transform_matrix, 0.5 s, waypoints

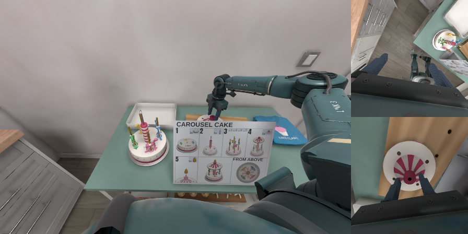R 510 -430 111, -1 1 -100, -100 -8 1, 47. L 458 315 538, 0 0 -100, 0 -100 0, 110. Base. Head -22 41. Camera 107 -32 556, 70 -28 -66, -37 -93 0
right matrix: 0.082 -0.997 -0.011 0.510 -0.997 -0.082 0.008 -0.430 -0.009 0.010 -1.000 0.111; gripper: 0.047
left matrix: 1.000 0.001 0.001 0.458 0.001 -1.000 0.000 0.315 0.001 0.000 -1.000 0.538; gripper: 0.110
base: 0.000 0.000 0.000
head: -0.383 0.716

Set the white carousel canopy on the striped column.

right matrix: 0.083 -0.996 -0.010 0.511 -0.997 -0.083 0.008 -0.430 -0.009 0.009 -1.000 0.099; gripper: 0.025
left matrix: 1.000 0.001 0.001 0.458 0.001 -1.000 0.000 0.316 0.001 0.000 -1.000 0.538
